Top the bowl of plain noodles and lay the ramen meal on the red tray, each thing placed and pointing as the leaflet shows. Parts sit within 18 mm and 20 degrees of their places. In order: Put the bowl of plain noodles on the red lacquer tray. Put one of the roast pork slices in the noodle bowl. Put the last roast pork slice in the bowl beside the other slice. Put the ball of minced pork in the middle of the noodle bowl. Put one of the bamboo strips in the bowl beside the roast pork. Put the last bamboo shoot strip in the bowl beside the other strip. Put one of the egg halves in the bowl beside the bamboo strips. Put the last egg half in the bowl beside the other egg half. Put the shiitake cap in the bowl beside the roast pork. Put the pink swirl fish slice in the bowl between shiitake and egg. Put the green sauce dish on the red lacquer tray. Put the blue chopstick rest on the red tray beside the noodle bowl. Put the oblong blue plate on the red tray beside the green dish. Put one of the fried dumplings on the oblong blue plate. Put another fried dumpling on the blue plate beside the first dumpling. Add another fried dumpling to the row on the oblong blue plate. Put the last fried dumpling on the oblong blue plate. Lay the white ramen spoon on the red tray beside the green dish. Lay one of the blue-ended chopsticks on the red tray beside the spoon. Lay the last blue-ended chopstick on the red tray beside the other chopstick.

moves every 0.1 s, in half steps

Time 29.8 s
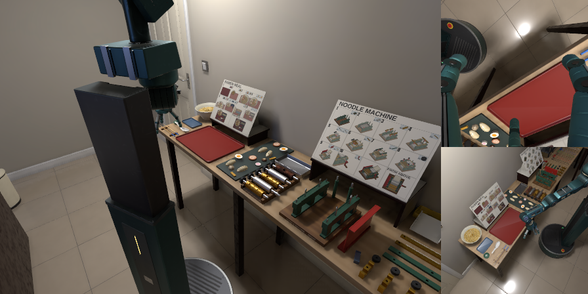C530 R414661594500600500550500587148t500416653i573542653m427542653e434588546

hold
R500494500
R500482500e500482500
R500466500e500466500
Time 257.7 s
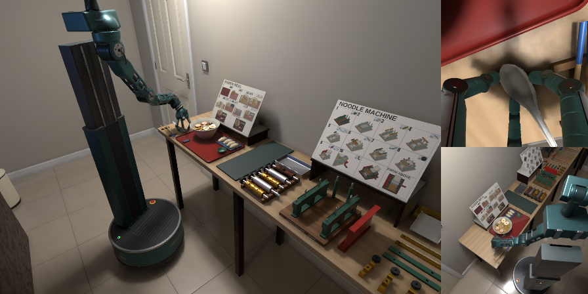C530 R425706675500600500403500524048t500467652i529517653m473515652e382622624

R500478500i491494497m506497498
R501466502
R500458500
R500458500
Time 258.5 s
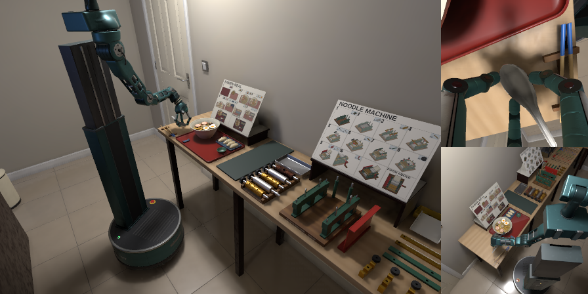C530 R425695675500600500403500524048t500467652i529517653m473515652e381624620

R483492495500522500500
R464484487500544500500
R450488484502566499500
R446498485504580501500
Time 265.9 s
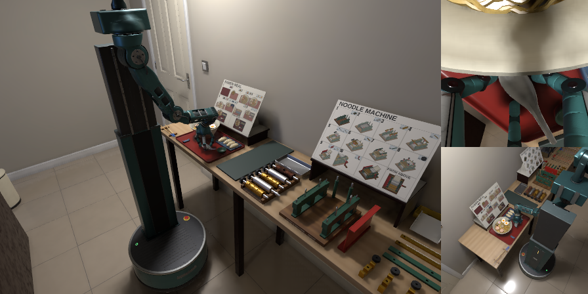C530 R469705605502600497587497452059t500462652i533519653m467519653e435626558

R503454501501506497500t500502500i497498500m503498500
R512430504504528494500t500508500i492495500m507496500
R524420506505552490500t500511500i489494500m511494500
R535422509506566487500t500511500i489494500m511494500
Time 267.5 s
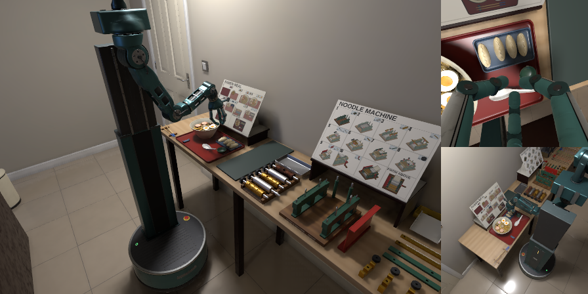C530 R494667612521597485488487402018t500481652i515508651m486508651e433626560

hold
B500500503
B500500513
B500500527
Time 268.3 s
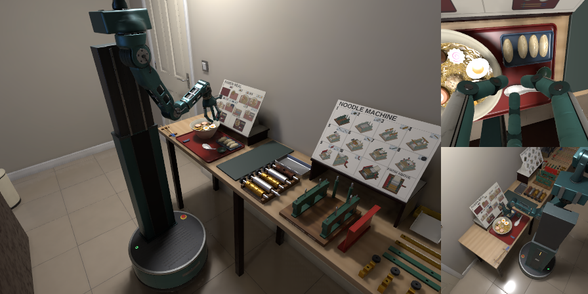C530 R483667628523597489504487401023t500480653i517510652m483510652e431626566

R498500501 B501500573
B501500575
B501500575
B500500572
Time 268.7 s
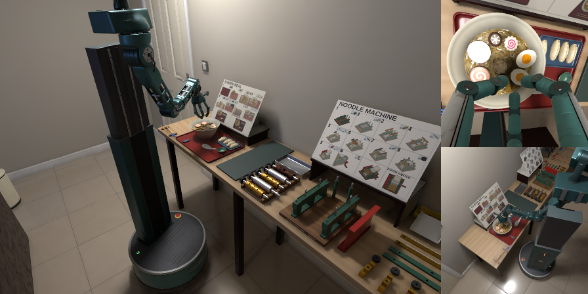C530 R464667645525597494526487404023t500480653i517510652m483510652e427626574

B501500565
B501500556
B501500545
B500500533
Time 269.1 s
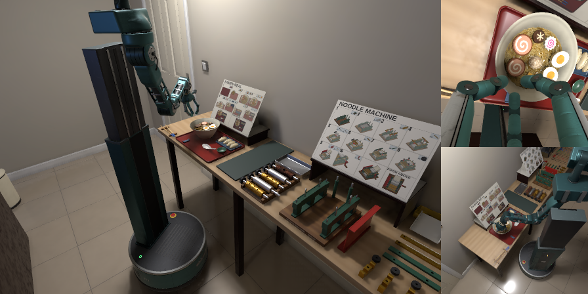C530 R447667656526597498542487410023t500480653i517510652m483510652e423626579

R502498499 B500500519
R502498499 B501500508
R504500499 B502500509
B504500520
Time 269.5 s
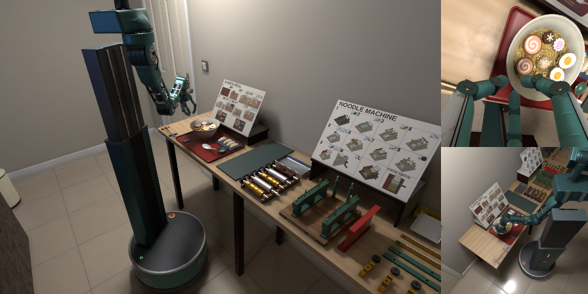C530 R443667658526597499546487412023t500480653i517510652m483510652e422626581

R500500500 B506500534
B508500547
R498500501 B510500558
B512500566
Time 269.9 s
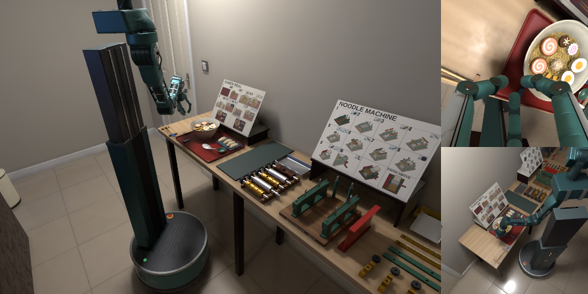C530 R432667662525597503556487418023t500480653i517510652m483510652e421626583

B513501573
R500500500 B513501579
B514501582
B514501582
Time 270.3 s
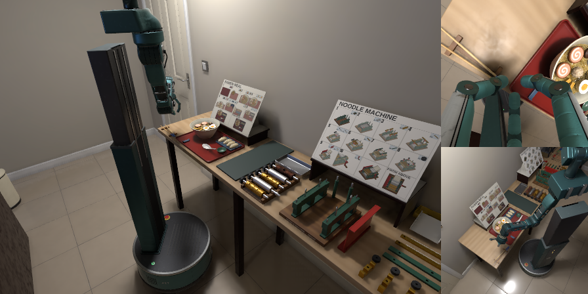C530 R412667666524597508573487432023t500480653i517510652m483510652e419626586

B514501580
B513501576
B512501569
B510501561
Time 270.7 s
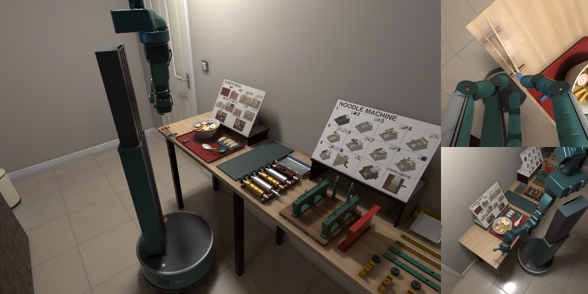C530 R392667666522597513586487450023t500480653i517510652m483510652e416626589

B509500551
B507500540
R502500499 B505500528
B503500514
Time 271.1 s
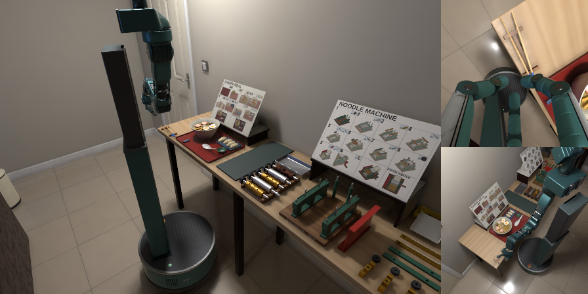C530 R381667664520597516591487461023t500480653i517510652m483510652e414626591

R502500499
hold
hold
hold
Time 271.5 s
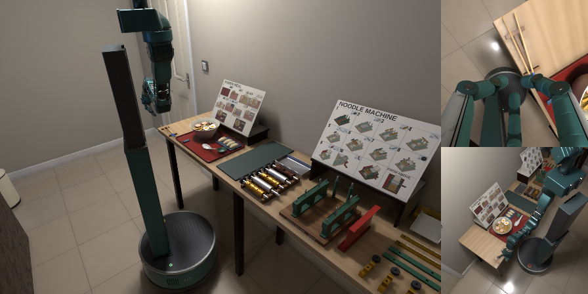C530 R380667664520597516591487462023t500480653i517510652m483510652e414626591

hold
R501502502 B500500500
R503518509
R507538519500502500500
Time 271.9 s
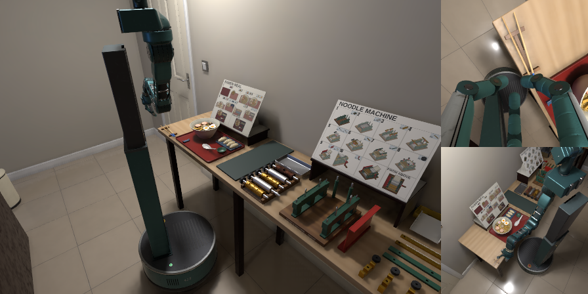C530 R381669664520597516591487462023t500480653i517510652m483510652e414626591

R508558529500506500500
R511570536500506500500
R512572538502506499500
R510566533502506499500
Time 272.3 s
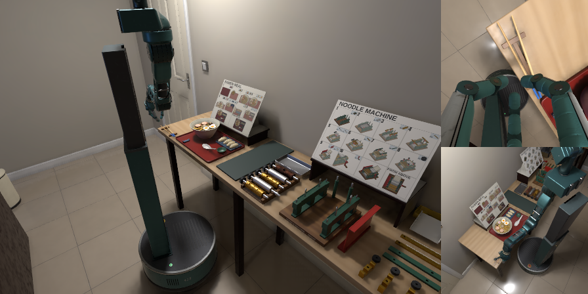C530 R383683671521597514590486458023t500480653i517510652m483510652e414624595

R508550527
R507536519501502502500
R503520509
hold
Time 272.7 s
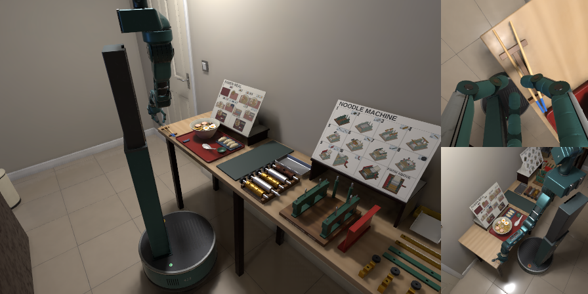C530 R384691675522597514589487456023t500480653i517510652m483510652e413621600

hold
hold
R506524504
R512550509
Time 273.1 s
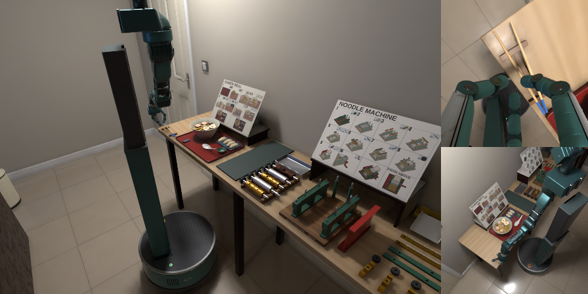C530 R385693676521597514589487456023t500480653i517510652m483510652e413621600

R513558508
R512552509
R509540507
R508526504
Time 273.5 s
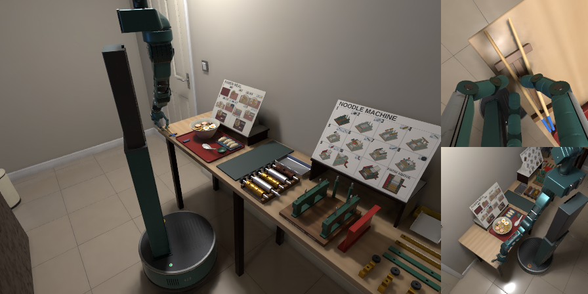C530 R387704678521597514589487456023t500480653i517510652m483510652e412617607

R504512501
hold
hold
Rt500503500i498499500m502499500
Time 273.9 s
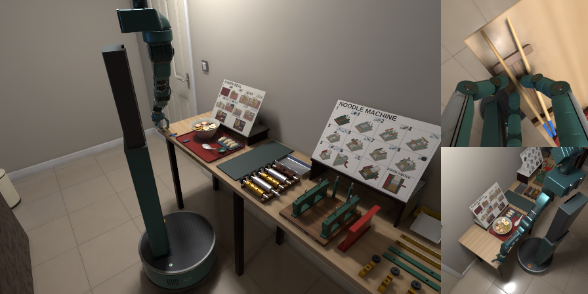C530 R388706678521597514589487456023t500480653i517510652m483510652e412616608

Rt500505500i496498500m504498500
Rt500506500
Rt500505500i496498500m504498500
Rt500505500i496497500m504498500
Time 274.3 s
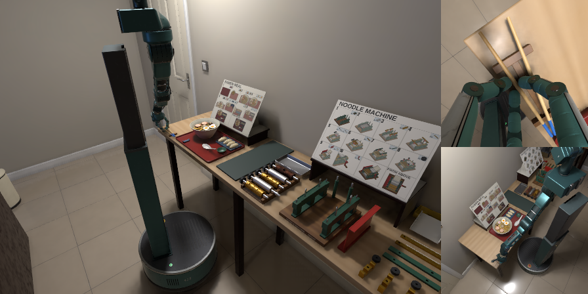C530 R388706678521597514589487456013t500487653i513508653m487507652e412616608

Rt500506500i496497500m504498500
Rt500506500i500500499m505497500
Rt500502499i500500499m505497500
Rm505497500
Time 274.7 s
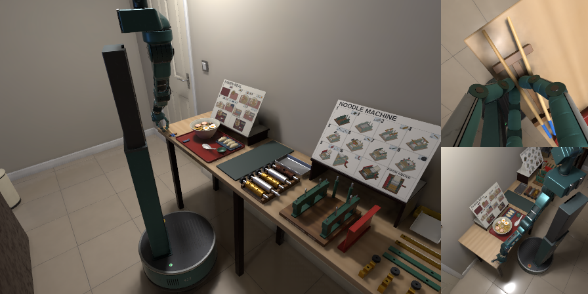C530 R388706678521597514589487456007t500491653i514508653m491505653e412616608

Rt500502499i498499499m504498499
Rt500506498i494496497m505497496
Rt500509497i490494495m508495494
hold
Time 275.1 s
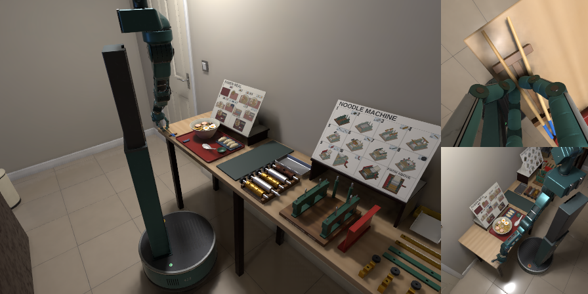C530 R388706678521597514589487456004t500493652i514508653m493504652e412616608

hold
R500494500
R499486498
R497482497
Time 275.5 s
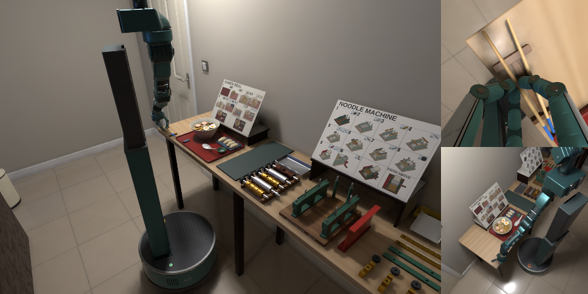C530 R388704678521597514589487456004t500493653i514508653m493504652e412617606

R497482497
R499488498
hold
R500500500
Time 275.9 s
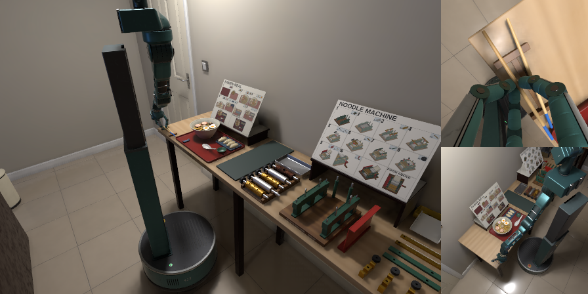C530 R387702677521597514589487456004t500493653i514508653m493504652e413619604

hold
hold
hold
R512496485
R525494468499500503500
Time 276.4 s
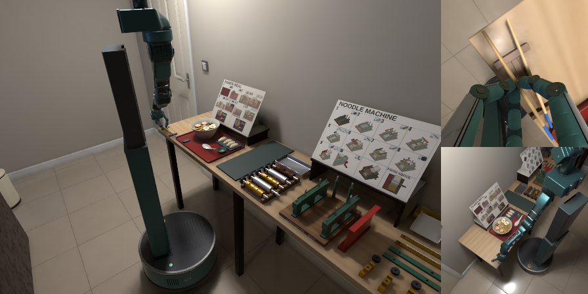C530 R387702677521597514589487456004t500493653i514508653m493504652e413620603

R539492448498500505500
R547488435498500505500
R551488429498500507500
R553488428498498507500
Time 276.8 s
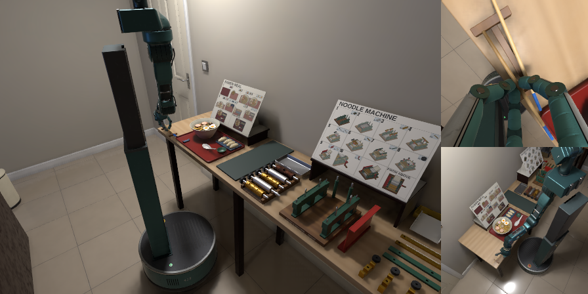C530 R397699664517598513589491456004t500493653i514508653m493504652e422629586

R553490428496498508500
R553492428496500508500
R553492428496500508500
R553494428496500508500
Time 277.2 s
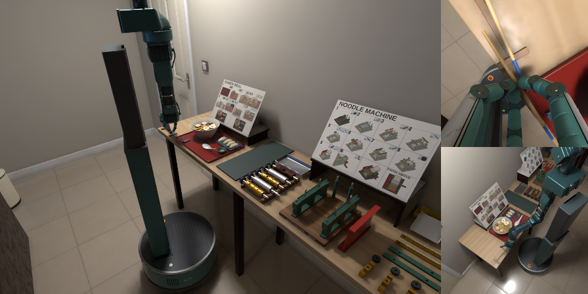C530 R408697648510599512590496457004t500493653i513508653m493504652e429634569

R553496428496500508500
R553496428496500506500
R553498428498498505500
R554502430497498503500
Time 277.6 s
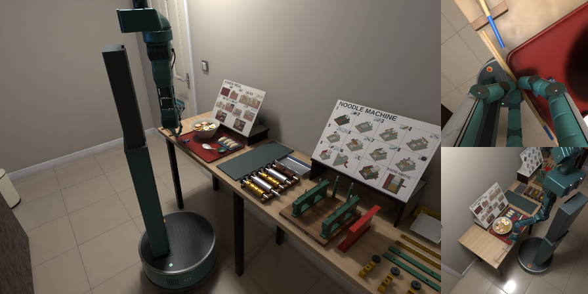C530 R419696633505599510591500458004t500493653i513508653m493504652e430635554

R553502428
R554502430
R557506433
R561510444
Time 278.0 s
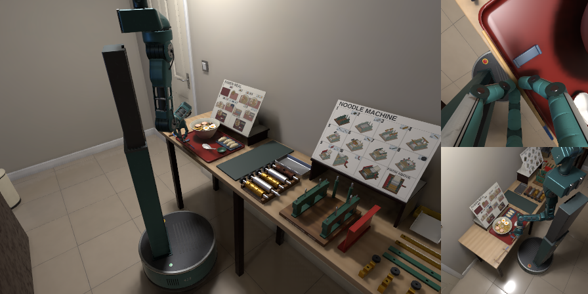C530 R431697618504599510591501458004t500493653i513508653m493504652e426633542

R554522479
R543532512
R524534519
R510530509t500505498i493496497m506497497
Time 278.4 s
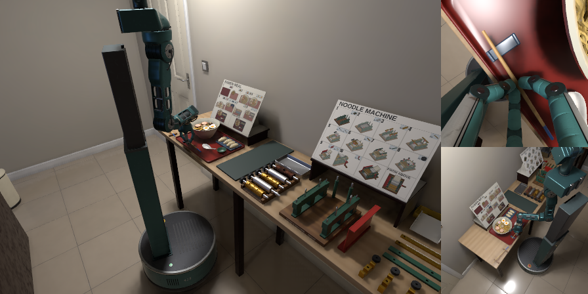C530 R440702616504600509591501458004t500493653i513508653m493504652e425634546

R503518501t500502499i498499499m502499499
Rt500499500i501500500m499500500
Rt500499500i501501500m499501500
Rt500498500i501501500m498501500
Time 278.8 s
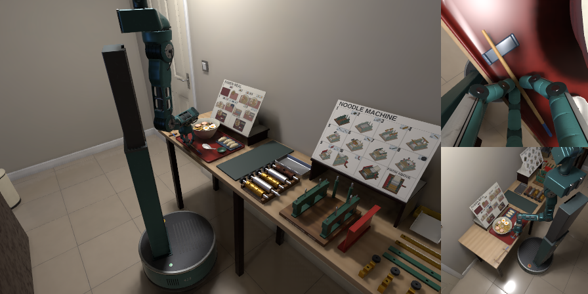C530 R440705616504600509591500458007t500492653i515509653m492505653e425634546

Rt500497500i502501500m498501500
Rt500492499i504503499m495503499
Rt500490500i506503500m493504500
Ri503502500
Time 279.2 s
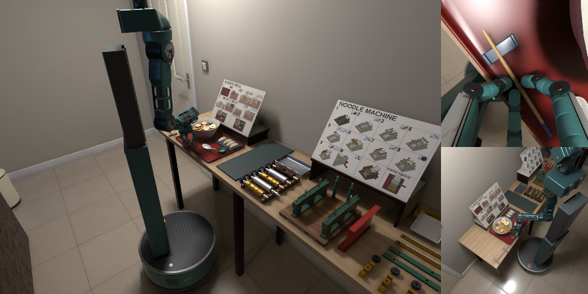C530 R440705617504600509591500458018t500484652i519511653m488507652e425634546

Rt500496500i501500500
Ri498499500m498501500
Ri497498500
Rm498501500
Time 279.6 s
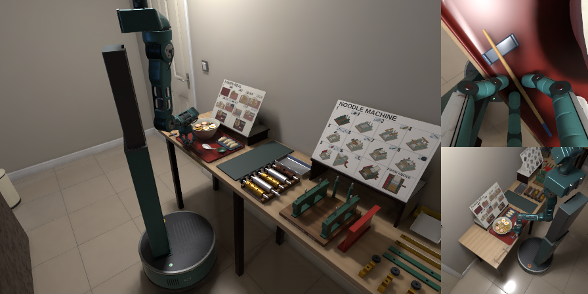C530 R440705617504600509591500458022t500481652i518510653m484509652e425634546

hold
hold
R492482490m498501501
R481464483
R457460498m499500500
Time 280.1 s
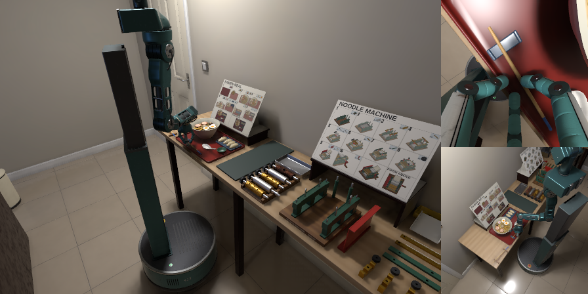C530 R438701615504600509591500458023t500481652i517510653m483510653e424633543

R437468525
R434478558m501500500
R442484580t500498500i502501500m499501500
R447488591497504503500
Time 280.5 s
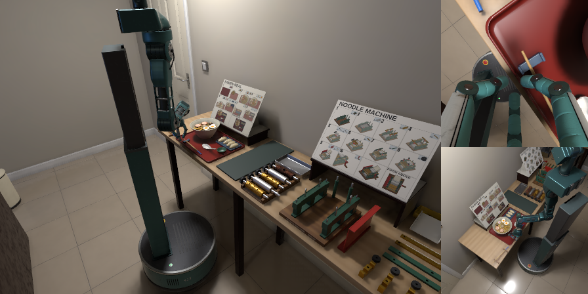C530 R427696622505599509591499458023t500481652i517510653m483510652e429634548

R449490595495508504500t500497500m498501500
R449488595494510506500
R449488590494512506500t500499500
R449486590493512505500
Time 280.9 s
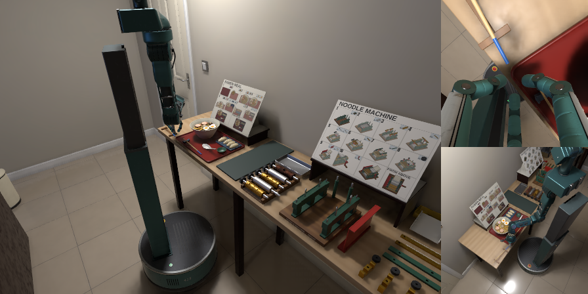C530 R414694645502600503587500452028t500477652i519511653m481511652e430634568

R449488590493510505500
R452488587
R456490579499502503500
R465490561
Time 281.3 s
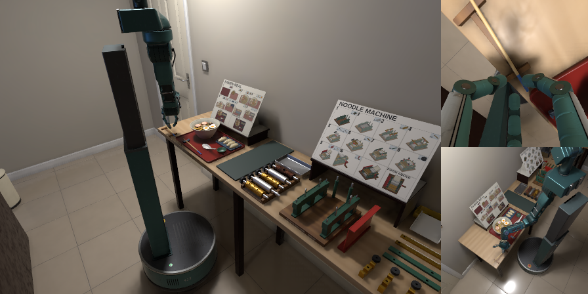C530 R404691663501600499585499448028t500477652i519511653m481511653e427629589

R475492543
R487496524
hold
hold
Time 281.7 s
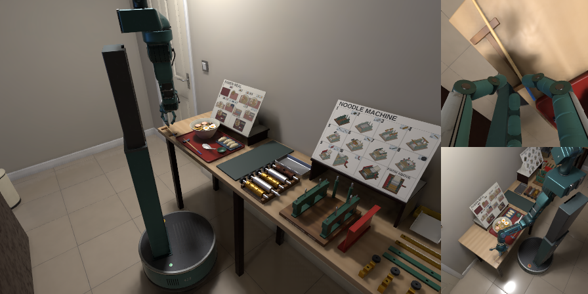C530 R400690669500600499585499447028t500477652i519511653m481511653e425626596

hold
R502526499
R502552499
R502560499
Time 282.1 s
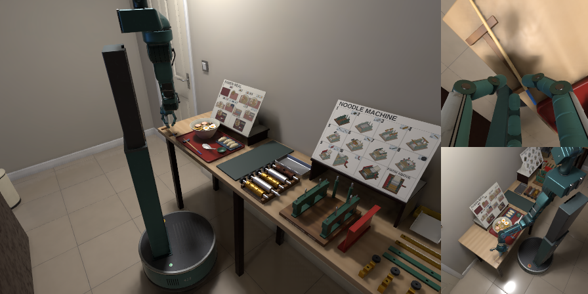C530 R401696669500600499585500447028t500477652i519511653m481511653e425625596

R502554499
R502542499
R502526499
R500512500
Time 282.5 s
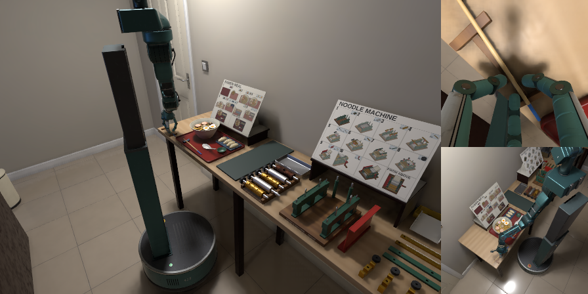C530 R401705669500600499585500448028t500477652i519511653m481511653e425624599

R499504498
hold
Rt500503500i497498500m503499500
Rt500505500i495497500m504497500
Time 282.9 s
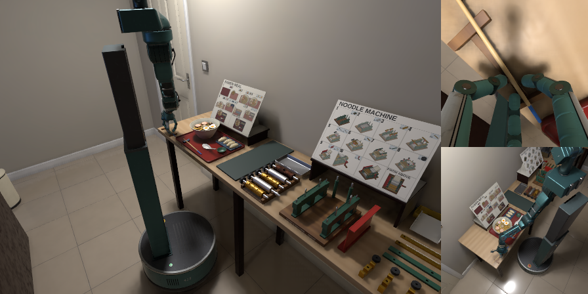C530 R401705669500600500585500447027t500478652i518511653m481511653e425624599

Rt500505500
Rt500505500i495497500m505497500
Rt500505500i495497500m505497500
Rt500505500i495497500m505497500
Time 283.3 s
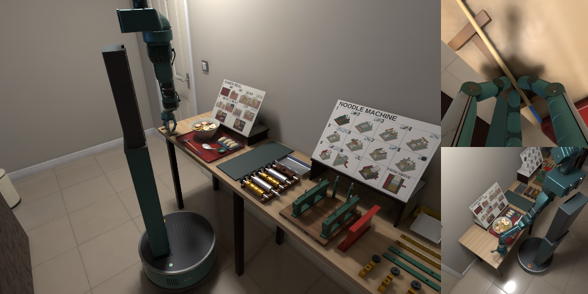C530 R401705669500600500585500447013t500485653i512507653m487507653e425624599

Rt500505500m505497500
Rt500499500i499499499m505497500
Rm506497499
Rm507496499
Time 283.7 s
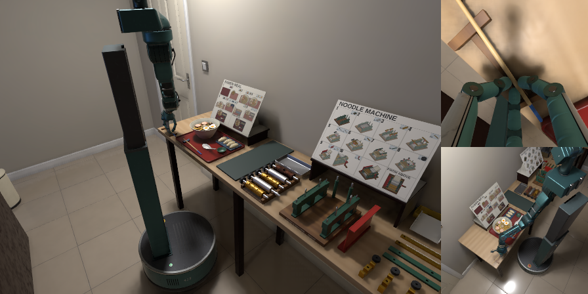C530 R401705669500600500585500447010t500485653i513508654m491505654e425624599

Rt500505499i493496497m505497497
Rt500509497i488493494m508495494
Rt500509497i487493494m508495494
hold
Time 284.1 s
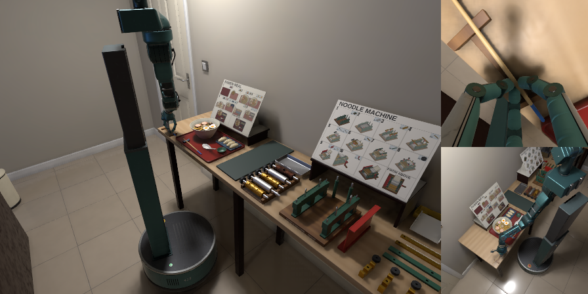C530 R401706669500600500585500447005t500491651i513507654m493504652e425624599

hold
R504482494
R509464484
R524462460500498500500
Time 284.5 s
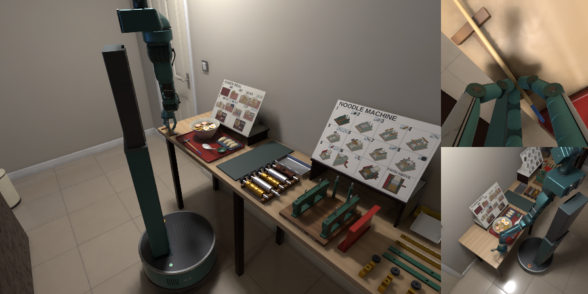C530 R402701667500600500585500448004t500491651i513507654m493504652e425626596

R537470436501496502500
R546478420501496502500
R547484417500496500500
R550488419500494500500
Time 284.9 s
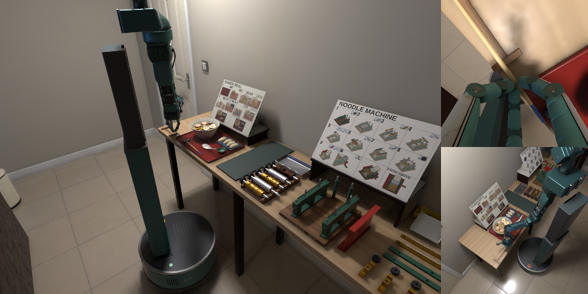C530 R410696652499600501587501450004t500491651i513507654m493504652e430632578

R550490421500494500500
R551490422500494500500
R551490422500494500500
R553490424500494500500
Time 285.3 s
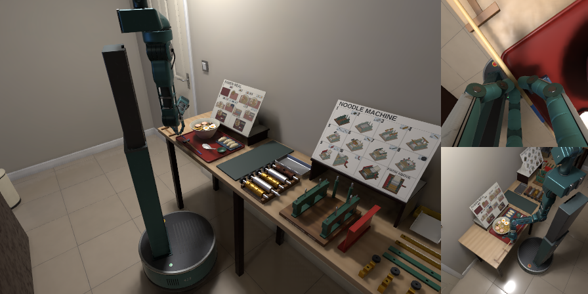C530 R421694636498600502589502454004t500491651i513507654m493504652e431635561

R556490425500494500500
R559488428500492500500
R563488433500492500500
R571490443500494500500
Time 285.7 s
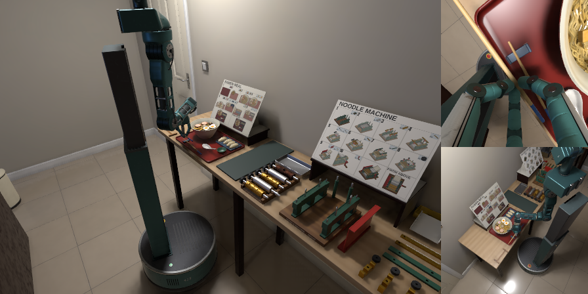C530 R436691618497600503591504459004t500491651i513507654m493504652e427634550

R577494449500496500500
R581510458500496500500
R575530467499494498500
R554552479
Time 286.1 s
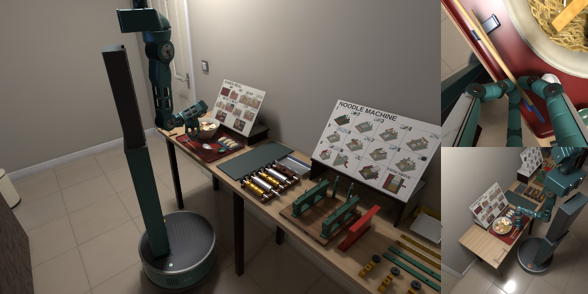C530 R451694610497600505593505463004t500491651i513507654m493504652e425634551

R532566489497498499500
R513558495
R504538499
R500520500t500501499i491495495m503498497
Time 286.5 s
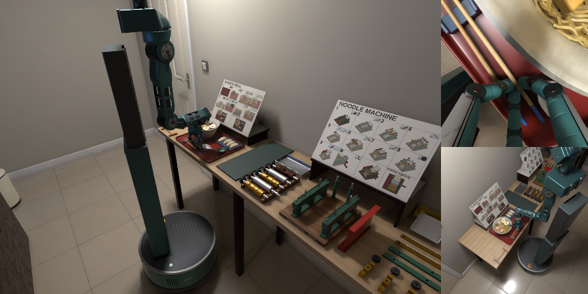C530 R454705609496600503593505463004t500491651i513507654m493504652e427635554

R500506500t500496500i498499497m497502499
Rt500492501i502501499m492504501
Rt500492501i503501499m492505501
Rt500494501m492504501
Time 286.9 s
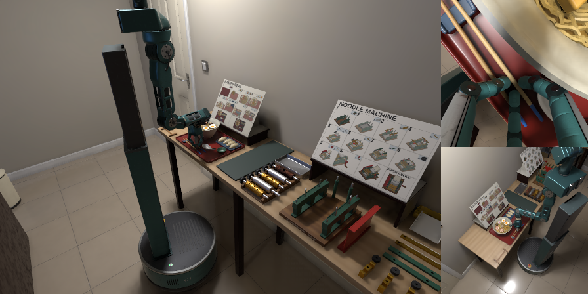C530 R454705609497600504593504463017t500483652i514508652m486508652e427635554

Rt500498501m497502501
Rm499500500
Rt500501500
hold
hold
